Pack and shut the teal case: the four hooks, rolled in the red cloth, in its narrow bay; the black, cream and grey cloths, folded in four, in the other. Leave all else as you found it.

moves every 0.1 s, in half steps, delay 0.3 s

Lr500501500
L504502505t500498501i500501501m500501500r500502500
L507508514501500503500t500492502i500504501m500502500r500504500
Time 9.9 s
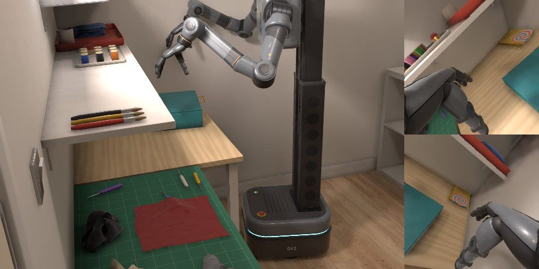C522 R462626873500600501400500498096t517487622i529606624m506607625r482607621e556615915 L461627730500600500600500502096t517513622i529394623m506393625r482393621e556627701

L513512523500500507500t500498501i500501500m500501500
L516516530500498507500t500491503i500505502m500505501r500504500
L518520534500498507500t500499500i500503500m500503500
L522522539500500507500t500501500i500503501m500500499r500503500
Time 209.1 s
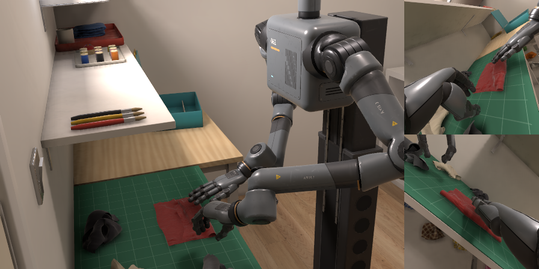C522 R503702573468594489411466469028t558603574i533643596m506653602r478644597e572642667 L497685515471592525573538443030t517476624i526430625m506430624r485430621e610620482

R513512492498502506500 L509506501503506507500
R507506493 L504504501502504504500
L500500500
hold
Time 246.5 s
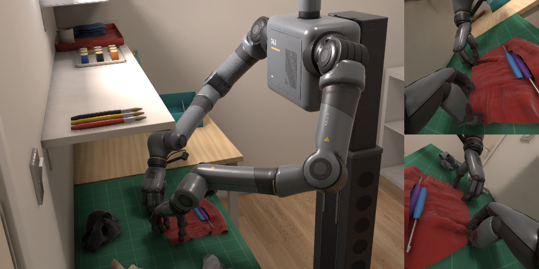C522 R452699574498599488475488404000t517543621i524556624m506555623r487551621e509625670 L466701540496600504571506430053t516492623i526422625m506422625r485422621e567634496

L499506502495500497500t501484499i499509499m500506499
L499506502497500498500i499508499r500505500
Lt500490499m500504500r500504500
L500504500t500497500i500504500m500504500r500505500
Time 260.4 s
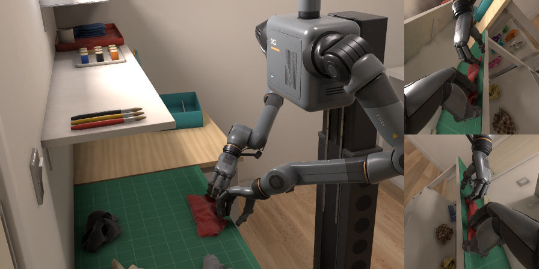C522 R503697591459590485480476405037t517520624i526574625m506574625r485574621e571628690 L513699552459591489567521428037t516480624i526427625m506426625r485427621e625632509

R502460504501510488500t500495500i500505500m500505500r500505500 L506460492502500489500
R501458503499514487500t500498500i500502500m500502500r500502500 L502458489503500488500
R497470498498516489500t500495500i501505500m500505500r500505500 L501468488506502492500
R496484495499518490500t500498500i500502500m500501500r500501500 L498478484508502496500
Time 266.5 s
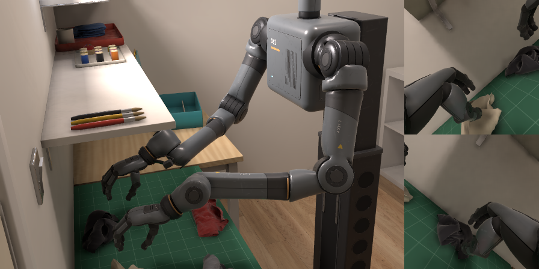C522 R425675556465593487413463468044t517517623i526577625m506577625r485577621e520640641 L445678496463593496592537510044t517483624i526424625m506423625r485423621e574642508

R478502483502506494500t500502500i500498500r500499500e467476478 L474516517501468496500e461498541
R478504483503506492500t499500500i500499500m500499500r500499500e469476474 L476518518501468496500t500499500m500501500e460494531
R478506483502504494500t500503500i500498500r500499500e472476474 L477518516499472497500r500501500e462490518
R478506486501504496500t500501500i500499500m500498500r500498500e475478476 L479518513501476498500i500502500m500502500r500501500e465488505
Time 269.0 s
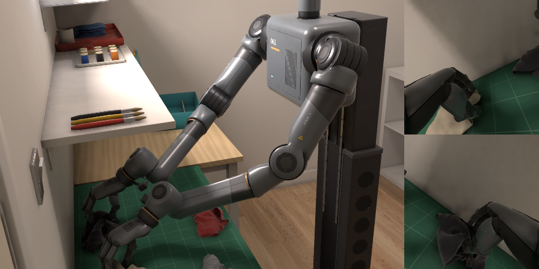C522 R412689547475597493407474474036t517520624i526573625m506573625r485573621e505627622 L431698501475595482578531555036t517479624i526427625m506427625r485427621e549637520

R499502497502500497500m500495499r500496500 Lt500497500m500504500r500505500
R501502498502500497500t501505499i500496500m500496500r500496500 Lt500497500i500505500m500505500
R501500498501500496500t500504499i500496499m500495499r500496500 Lt500498501i500504500m500505500r500504500
R500502500t500504499i500496499m500496500r500496500 Li500504500m500505500
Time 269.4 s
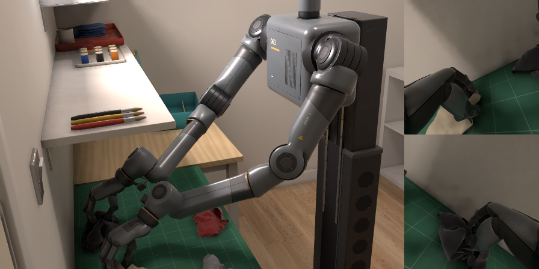C522 R412690546478597493406477474009t518539620i525562622m506567623r486567621e505626621 L431698501475595482578531555030t517476623i526430625m506430625r486433621e549637520

R500500500501500498500t500504499i500496499m500496500 Lt500497500i500504500m500505500r500504500
R500500500502502497500t500505499i500495499m500497500r500497500 Lt500495500i500504500m500505500
Rm500497500r500497500 Lt500495500i500504500m500505500r500504500
R500500500499500497500t500506498i499494498m500497499r500497500 Lt500496500i500504500
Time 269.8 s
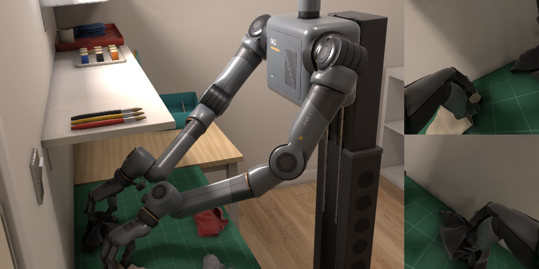C522 R412690546480598494406479474000t518544619i525559622m506562623r486562621e504626619 L431698501475595482578531555020t517472624i525436624m506436625r486437621e549637520

R500500500t501506498i499493498 Lt500495500i500504500m500505500r500505500
Rm500498500r500498500 Lt500495500i500505500m500505500r500506500
R500500500501500498500t501506498 Lt500495500i500505500m500505500r501506500
Rt501507498i499492498m500498500 Lt500495500i500505500m500506500r501506500
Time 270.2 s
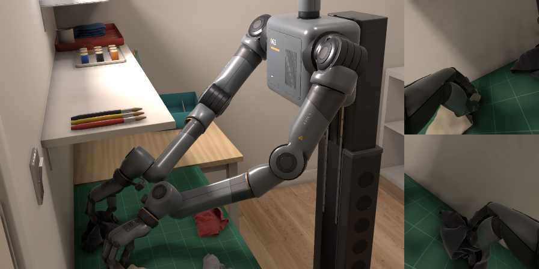C522 R412690546482598495405482474000t518544619i525559623m506559623r486558621e504625618 L431698501475595482578531555010t517467624i525440625m506442625r486441621e549637520

Rr500499500 Lt500495500i500505500m500506500r501506500
Rt501508497i499491497m500498499r500498500 Lt500494500i499506500m500506500
Rt501509497m500498500 Lt500492499i499507499m500504499
Lt501489497m500505498
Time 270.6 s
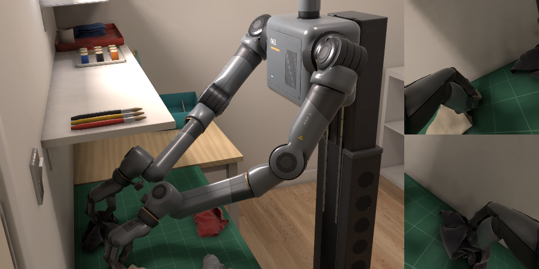C522 R412690546483598495405483474000t518544620i525558623m506557623r487556621e504625618 L431698501475595482578531555000t517462624i524445625m506447625r487448621e549637520

Ri499491497m500498500r500499500 Lt502481493i499511496m500507496
Rt501509496i499490497r500499500 Lt503474490i499515494m500509495
Rm500498499
Rt501510496r500499500 Lm500509495
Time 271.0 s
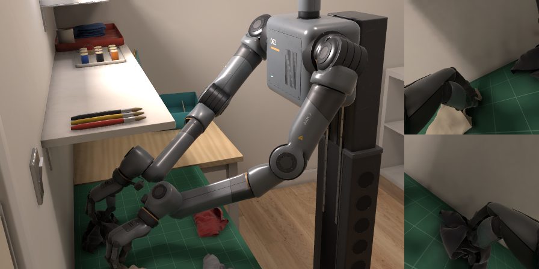C522 R412690546483598495405483474000t518545621i525559624m506555623r487555621e504625618 L431698501475595482578531555000t516462625i524448625m506449626r487452621e549637520

Ri499490496m500498499
Rr500499500 L502498501
R504492505499500502500 L504490505500504500500
R508484513498500503500 L507482512499508502500e516504484
R512478522499500504500 L509474518498510503500e523508480
R514472526498500506500 L512468522499512502500
R515468527498500506500 L512466525499514502500
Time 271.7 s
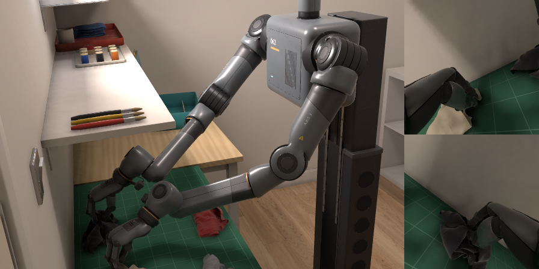C522 R412690546483598495405482474000t518545621i525558624m506554623r487553621e504625619 L432697501475595483578531554000t515461625i524448625m506449626r487453621e550637519

R515468527498500506500 L512466522499514502500
R513474521498500506500 L509472518499512502500
R509482516499500504500 L507480514499510502500
R504490508 L504490508
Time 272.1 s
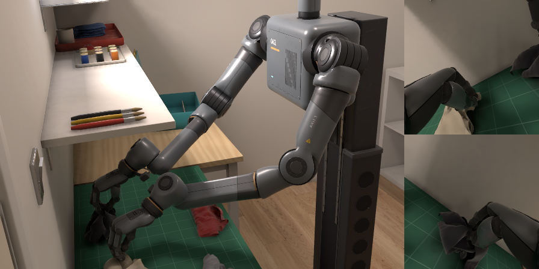C522 R415683552478597494406477475000t518545621i525558624m506554622r487553621e506630630 L434690506471594484582533546000t515461625i524448625m506449626r487453621e556639516

R501496503 L501496503
hold
hold
hold
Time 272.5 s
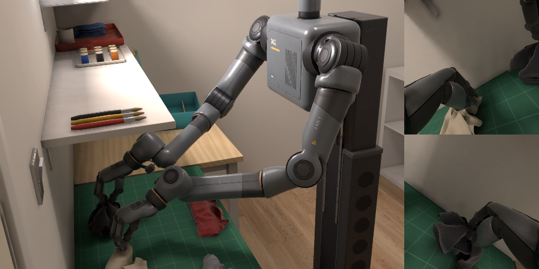C522 R417679555475597493407474475000t518545621i525558624m506554622r487553621e508633636 L435686509469594485585534540000t515461625i524449625m506449626r487453621e560640514

hold
hold
R501500503
R501502513 L502500501500502500500
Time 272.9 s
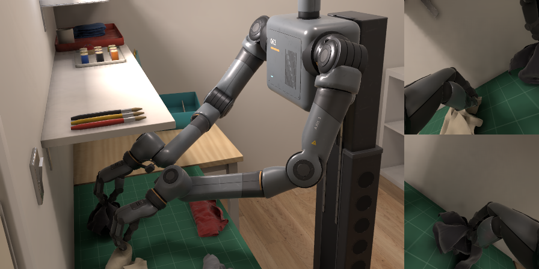C522 R417679555475597493407474475000t518545621i525558624m506554622r487553621e508633636 L435686509469594485585534540000t515461625i524449625m506449626r487453621e559640514

R501502527500498500500 L506500502500506500500
R503502538 L509500504499508502500
R503500545500498500500 L511498505499510502500
R505502554500496500500 L513498506500510500500
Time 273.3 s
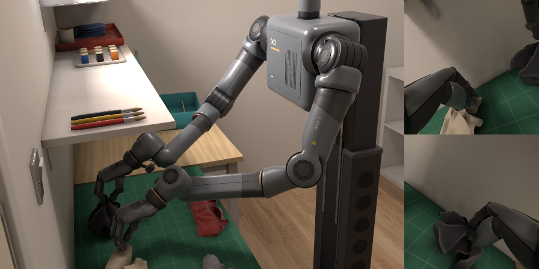C522 R417679556475597493407474475000t518545621i525558624m506554622r487553621e508633637 L435686509469594486585534540000t515461625i524449625m506449626r487453621e560640514

R506502559e510500557 L516498506502512501500
R507502565500498500500 L516500506502514501500
R508504568498496499500 L517498507499516502500
R508504570 L519500508499516502500
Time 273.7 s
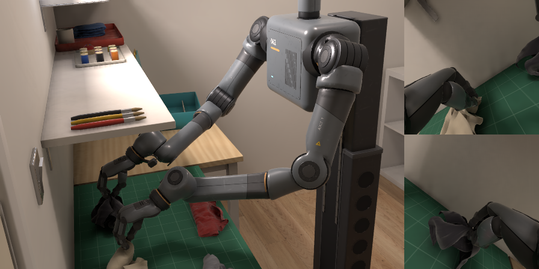C522 R417680566475597492407474473000t518545621i525558624m506554622r487553621e510635646 L437686510468594487588535533000t515461625i524449625m506449626r487453621e563641511

R510502572501498498500 L521500509502516501500
R510502572501496498500 L519498508502518501500
R510504572500496500500 L520500506499518502500
R510504567 L521500509499518502500
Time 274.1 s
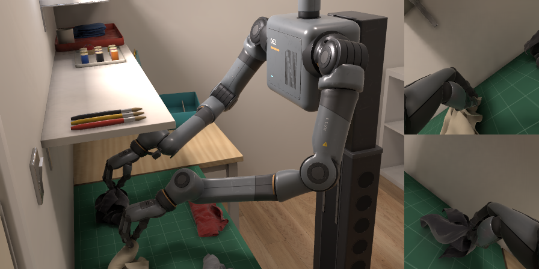C522 R419680581475596491408474471000t518545621i525558624m506554622r487553621e514634660 L441686512465593491591536523000t515461625i524449625m506449626r487453621e568640507

R512504565500498500500e519482554 L521498509502518501500
R513504559500496500500 L520498506502518501500
R514504555 L520500506499516502500
R516504552500498500500 L519502508499516502500
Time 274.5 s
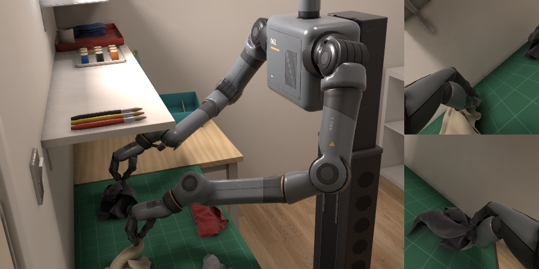C522 R421681597475597491409474469000t518545621i525558624m506554622r487553621e520632672 L445685514463593496592537511000t515461625i524449625m506449626r487453621e573639501

R522504551 L522502507502518501500
R529504546499500502500 L520500506502518501500
R534504547 L522500507500518500500
R539504546499500502500 L522498507500520500500
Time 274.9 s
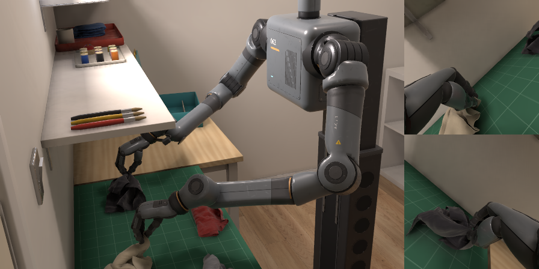C522 R424682610475596491410474467000t518545621i525558624m506554622r487553621e524628682 L449685516462593500593538498000t515461625i524449625m506449626r487453621e576636495

R545504544 L523500506502520501500
R549506542499500502500 L523500506502520501500
R551506539 L523500506501520503500
R554506538499500502500 L522500507501520503500
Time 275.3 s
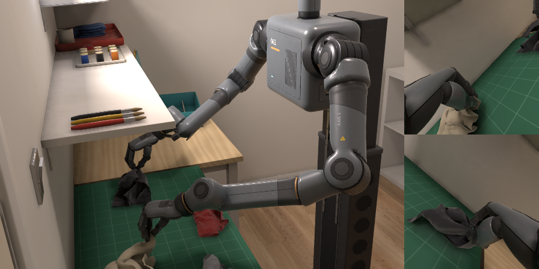C522 R431683620474596490410472467000t518545621i525558624m506554622r487553621e533626690 L454685517462592506591538485000t515461625i524449625m506449626r487453621e578631488

R555506537 L524502507502520501500
R553508533501500503500i499489496 L523500506502518501500
R553508528499500504500e562492508 L521500504500518500500
R557508526498500503500 L521500504500518500500
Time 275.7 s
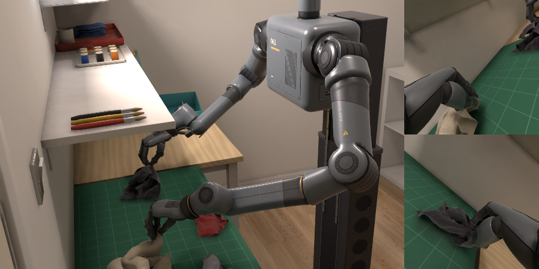C522 R442684629473596489410471467000t517545621i525558624m506553622r487553621e546624696 L459685519462592512587540472000t515460625i524449625m506449626r487453621e579625482

R558508522498500503500m500499500 L520500506502518501500
R562510522497500505500 L523500506502520501500
R566510520498500506500 L522498503502520501500
R567512518498500506500r500499500 L521500504502518501500
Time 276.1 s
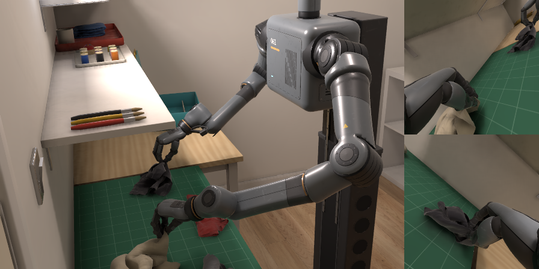C522 R454686636471595489411468467000t517545621i525558624m506553622r487553621e561621698 L464685520463591518582541460000t515460625i524449625m506449626r487453621e579618476

R568512517498500506500 L521502504502518501500
R567512516496500507500 L521500504502518501500
R562512515496500507500 L519500503502516501500
R556514513498500506500 L515500503502512501500
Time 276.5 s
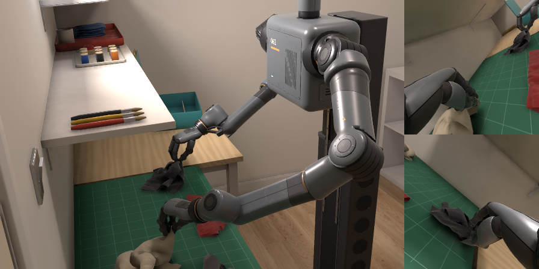C522 R468688641466593487413464467000t517545621i525558624m506553622r487553621e580622693 L469685522465591524575542449000t515460625i524449625m506449626r487453621e577612473

R552514513498500506500 L513500502502512501500
R547516512497500505500 L512500503500510500500
R544518510497500505500 L511500502500508500500
R539518510497500505500 L509500504500508500500
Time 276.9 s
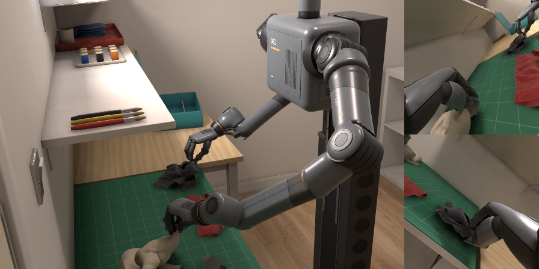C522 R482691645462591486414459468000t517545621i525558624m506553622r487552621e598621681 L473685523467590529568544441000t515460625i524449625m506449626r487453621e575608471

R537520510498500503500 L508500503500508500500
R529518507498500503500 L506500502
R521512504 L503500499500504500500
R512506503
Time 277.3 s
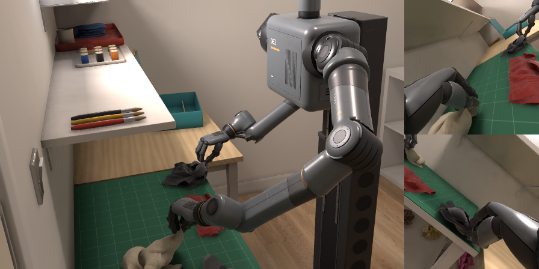C522 R492694647458589484416455469000t517545621i524558624m506553622r487552621e608620670 L475685524469590531563544436000t515460625i524449625m506449626r487453621e574606470

L500500500
hold
hold
hold
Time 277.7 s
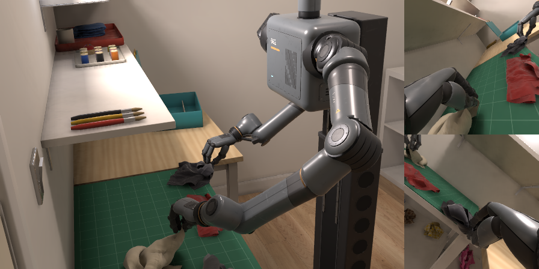C522 R497697648456588483417453470000t517545621i524558624m506553622r487552621e610619665 L476685524470590532561544434000t515460625i524449625m506449626r487453621e573605469

hold
Rt501509497i499490497r500501500
Rt501502500i499494499m500502501r500503500
Rt500492502i500501500m500506502r499507500
Rt500489502i500502500m500507502r499507500
Rt500489502i500503500
Rt500494501i500502500
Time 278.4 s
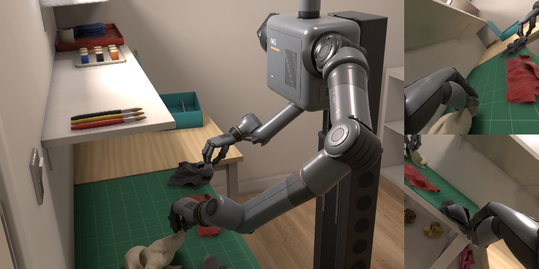C522 R497697648456588483417453470000t517544621i524558625m506554623r487554621e610619665 L476685524470590532561544434000t515460625i524449625m506449626r487453621e574605470

Rt500496501i500503500m500503500r500504500
Rt500498500r500503500
hold
hold
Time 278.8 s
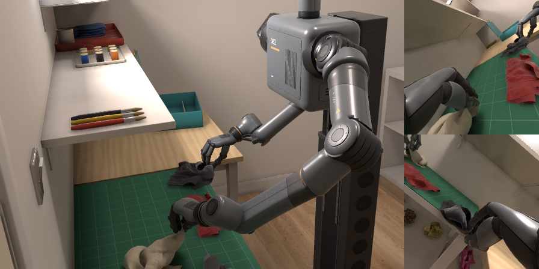C522 R497697648456588483417453470011t517533623i525560625m506560625r486560621e610619665 L476685524470590532561544434000t515460625i524449625m506449626r487453621e573605469

Rt500497500i500503500m500503500r500503500
hold
hold
hold
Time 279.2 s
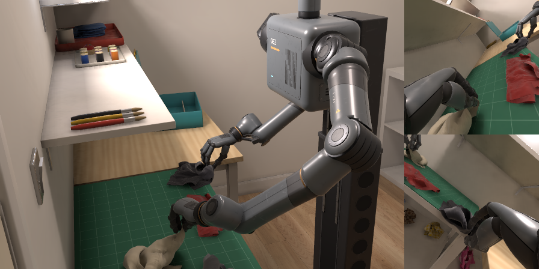C522 R497697648456588483417453470015t517531623i525563625m506562624r486563621e610619665 L476685524470590532561544434000t515460625i524449625m506449626r487453621e573605469

Rt500497500i500503500m500503500r500503500
hold
Ri500502500r500502500
hold
Rt500497500i500502500m500503500r500502500
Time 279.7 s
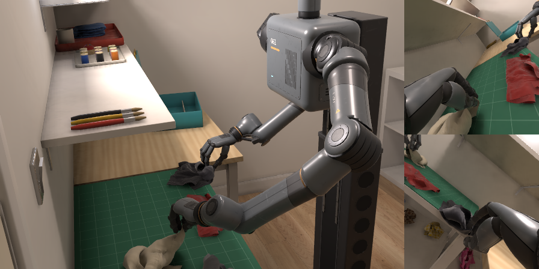C522 R497697648456588483417453470021t517528623i525566625m506565624r486566621e610619665 L476685524470590532561544434000t515460625i524449625m506449626r487453621e573605469

hold
Ri500502500m500502500
hold
Rt500497500i500503500m500502500r500503500
hold
Rm500502500
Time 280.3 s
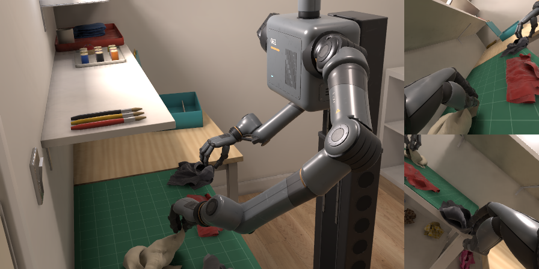C522 R497697648456588483417453470030t517524623i526570625m506570624r485570621e610619665 L476685524470590532561544434000t515460625i524449625m506449626r487453621e573605469

hold
R501492498t500495500i500504500m500505500r500504500
R502478497501498498500
R507460497502496497500t500495500i500505500m500505500r500505500
R509444497503496495500t500495500i501506500m500505500r499506500
R511440495503496492500
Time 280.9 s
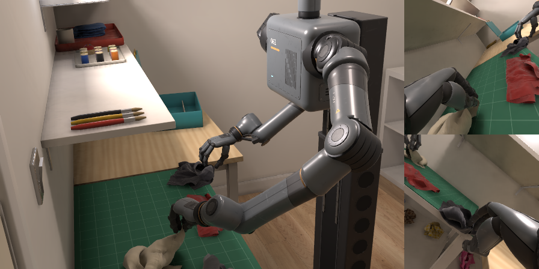C522 R497696648456588483417453470036t517520623i526573625m506573625r485573621e611619666 L476685524470590532561544434000t515460625i524449625m506449626r487453621e573605469

R509446494503494492500t500493500i501507500m500507500r499507500
R505462496
R501482498
hold
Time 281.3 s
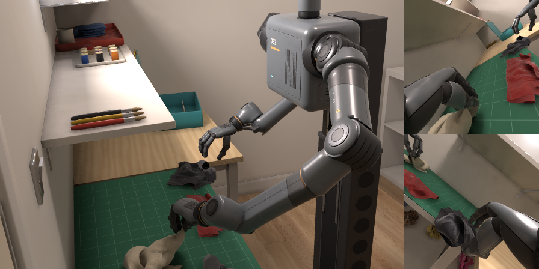C522 R499685647461591484416458466049t517514623i527580625m506580625r484580621e613610675 L476685524470590532561544434000t515460625i524449625m506449626r487453621e573605470

hold
hold
hold
R496498481502500497500t500497500i500502500m500502500r500502500
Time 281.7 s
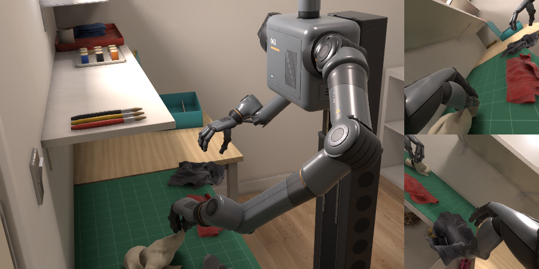C522 R499680647463591484416459464059t517509623i527585625m506585625r484585621e613605679 L476685524470590532561544434000t515460625i524449625m506449626r487453621e573605469

R492496458502498494500t500498500
R487494441503498492500t500495500i500505500m500505500r500505500
R485494430504498491500t500498500i500502500m500502500r500502500
R482494418505498489500t500495500i500505500m500505500r500505500e432526551
